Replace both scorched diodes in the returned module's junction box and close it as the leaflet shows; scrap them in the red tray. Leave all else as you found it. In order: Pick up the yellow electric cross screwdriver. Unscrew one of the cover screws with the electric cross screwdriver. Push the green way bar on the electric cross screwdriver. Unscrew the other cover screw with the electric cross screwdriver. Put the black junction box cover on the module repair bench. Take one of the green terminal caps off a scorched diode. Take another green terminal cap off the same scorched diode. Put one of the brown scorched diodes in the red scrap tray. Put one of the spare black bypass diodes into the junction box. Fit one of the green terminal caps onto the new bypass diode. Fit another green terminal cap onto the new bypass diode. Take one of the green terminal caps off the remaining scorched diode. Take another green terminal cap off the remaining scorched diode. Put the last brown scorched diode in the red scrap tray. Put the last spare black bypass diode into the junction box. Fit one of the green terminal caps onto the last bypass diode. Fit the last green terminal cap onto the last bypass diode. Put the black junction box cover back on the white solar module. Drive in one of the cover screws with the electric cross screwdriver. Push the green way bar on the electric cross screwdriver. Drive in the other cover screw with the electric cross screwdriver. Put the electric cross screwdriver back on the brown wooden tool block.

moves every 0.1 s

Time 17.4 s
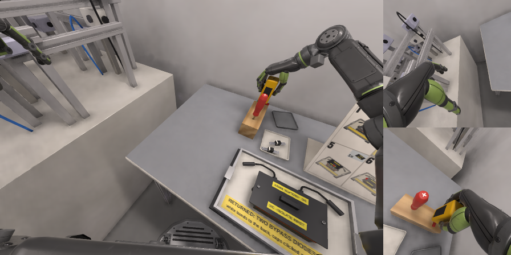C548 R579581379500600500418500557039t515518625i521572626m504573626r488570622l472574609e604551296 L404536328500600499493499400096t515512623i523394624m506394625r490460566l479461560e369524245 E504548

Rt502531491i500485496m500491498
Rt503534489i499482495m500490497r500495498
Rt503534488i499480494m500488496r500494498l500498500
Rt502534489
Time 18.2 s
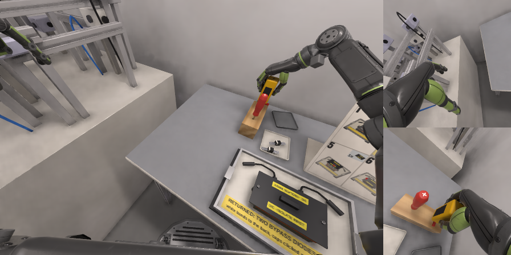C548 R579582379500600500418500557036t516521624i521571625m504572625r488568621l472567609e604551296 L404536328500600499493499400096t515512623i523394624m506394625r490460566l479461560e369524245 E504548

R500478499 L522510486499502489500
R499466499 L534516479498503483500t500486501i500513500m500512500
R497459498 L544520474498505479500t500493500i500504500
R487456499500504500500 L550523474497505476500t500495500i500503500m500505500
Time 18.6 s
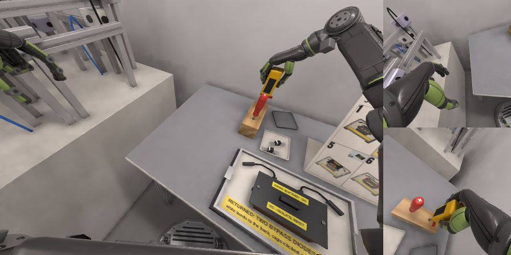C548 R578570379500600500418500557036t516521624i521571625m504572625r488568621l472567609e601545298 L419543320523597497488499401074t515498624i524411625m506408625r490460566l479461560e365538247 E504548

R474459500500509500500 L553525478496505475500t500496500m500505500
R456473500501516500500e499486499 L555527487496505475500t500492500i500504500r500500499l500500499
R442488499501521500500 L556528497496506475500t500498500i500501500r499500500
R438495491500523500500 L557529503495506476500r499500500
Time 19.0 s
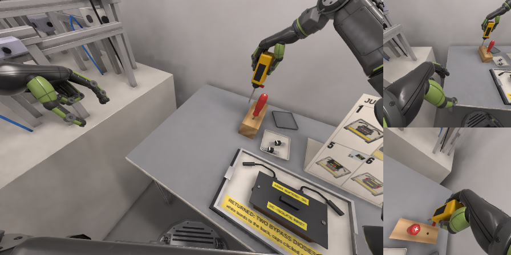C548 R561559379501600500432501573036t516521624i521571625m504572625r488568621l472567609e600540298 L444554314555582488480500402064t515492624i524414625m506412625r490460566l479461559e366562257 E504548

R440496481500523501500 L557529508495505476500i500499500e508530513
R446496470500523501500 L554527518495504476500e516541526
R451497462500522501500t500534489 L551526526494504476500r501500500
R453498458500521501500 L548525529494504478500
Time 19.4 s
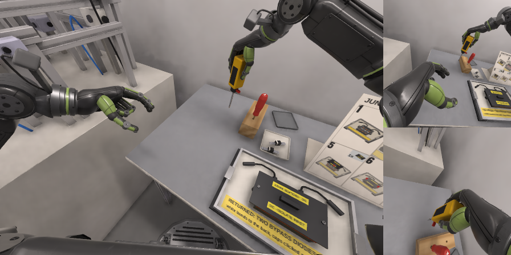C548 R540558371501600500456500590036t516521624i521571625m504572625r488568621l472567609e599536298 L465563319576561478473499404066t515494624i524413625m506412625r489460566l479461559e373579267 E504548

R453499456500522501500 L544524528495504480500
R453498456500522501500 L533518521496502485500l500500501
R452498456499522501500e467476512 L520512513497501490500
R452498455499522500500e458474513 L509506506
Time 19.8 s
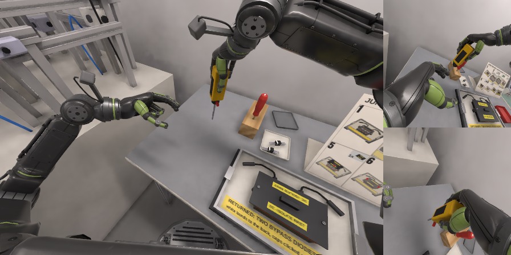C548 R519558352500600501487499599036t515520624i521571625m504572625r488568621l472567609e590528301 L482571328588537469467499405066t515494624i524413625m506412625r490460566l479461560e385595275 E504548

R452497456500522500500e450476513
R456498459500521500500e448473507 L500500500
R461498464499519500500e450464497
R476498476499515500500e463466490
